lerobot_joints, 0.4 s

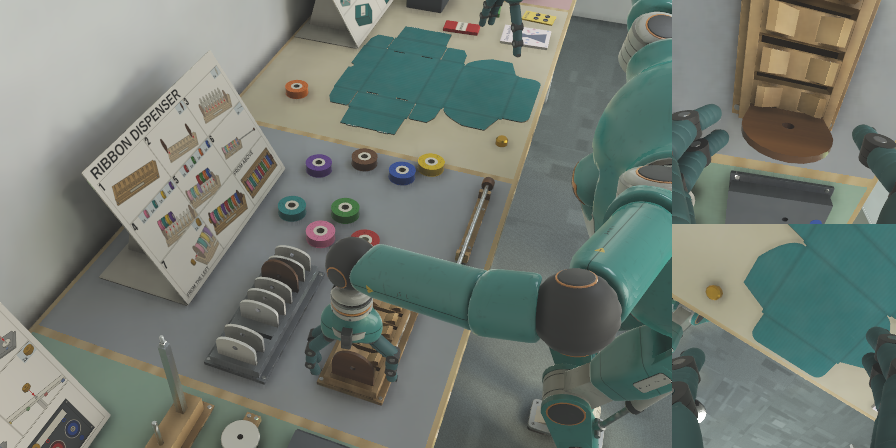R joints 120 114 -79 120 111 -96 89, 379 -401 983, 0 0 -100, 57 -82 -1, 126, tips 0 -75 146, 12 74 147, -12 74 147. L joints 109 101 -96 101 102 -72 26, 467 459 836, 0 0 -100, -100 -10 0, 104, tips 0 65 143, 12 -58 146, -12 -54 147. Torso joints 383. Base. Camera 284 1079 1750, 23 -69 -68, -95 -31 -1
{"right_j1.pos": 119.8, "right_j2.pos": 114.1, "right_j3.pos": -78.5, "right_j4.pos": 119.9, "right_j5.pos": 111.1, "right_j6.pos": -95.6, "right_j7.pos": 88.7, "right_grip.pos": 100, "right_thumb_x.pos": 0.0, "right_thumb_y.pos": -74.9, "right_thumb_z.pos": 145.6, "right_index_x.pos": 11.5, "right_index_y.pos": 73.7, "right_index_z.pos": 146.7, "right_middle_x.pos": -11.5, "right_middle_y.pos": 73.7, "right_middle_z.pos": 146.7, "left_j1.pos": 109.0, "left_j2.pos": 101.0, "left_j3.pos": -95.8, "left_j4.pos": 100.6, "left_j5.pos": 101.6, "left_j6.pos": -72.5, "left_j7.pos": 26.4, "left_grip.pos": 82, "left_thumb_x.pos": 0.0, "left_thumb_y.pos": 64.9, "left_thumb_z.pos": 143.2, "left_index_x.pos": 11.5, "left_index_y.pos": -57.7, "left_index_z.pos": 146.2, "left_middle_x.pos": -11.5, "left_middle_y.pos": -54.1, "left_middle_z.pos": 147.1, "t1.pos": 383.1, "forward.pos": 0.0, "left.pos": 0.0, "turn_left.pos": 0.0}

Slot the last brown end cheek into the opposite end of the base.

{"right_j1.pos": 119.8, "right_j2.pos": 114.1, "right_j3.pos": -78.5, "right_j4.pos": 119.9, "right_j5.pos": 111.1, "right_j6.pos": -95.6, "right_j7.pos": 88.7, "right_grip.pos": 100, "right_thumb_x.pos": 0.0, "right_thumb_y.pos": -74.9, "right_thumb_z.pos": 145.6, "right_index_x.pos": 11.5, "right_index_y.pos": 73.6, "right_index_z.pos": 146.8, "right_middle_x.pos": -11.5, "right_middle_y.pos": 73.6, "right_middle_z.pos": 146.8, "left_j1.pos": 109.0, "left_j2.pos": 101.0, "left_j3.pos": -95.8, "left_j4.pos": 100.6, "left_j5.pos": 101.6, "left_j6.pos": -72.5, "left_j7.pos": 26.4, "left_grip.pos": 72, "left_thumb_x.pos": 0.0, "left_thumb_y.pos": 54.0, "left_thumb_z.pos": 145.6, "left_index_x.pos": 11.5, "left_index_y.pos": -54.7, "left_index_z.pos": 146.8, "left_middle_x.pos": -11.5, "left_middle_y.pos": -54.6, "left_middle_z.pos": 147.0, "t1.pos": 383.1, "forward.pos": 0.0, "left.pos": 0.0, "turn_left.pos": 0.0}
